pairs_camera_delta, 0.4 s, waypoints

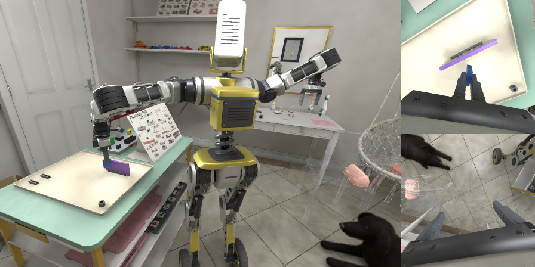R 698 -193 1162, -4 93 37, -97 5 -24, 110. L -453 124 865, -4 93 37, 54 33 -77, 11. Base. Camera 560, 4 -93 -37

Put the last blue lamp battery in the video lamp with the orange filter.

R: position x=+0 y=+0 z=+0 | L: position x=-34 y=-138 z=+17 rotation rx=+0.4 ry=-9.3 rz=-4.0 grip=-11 | base forward=+0 left=+0 turn_left=+0.0
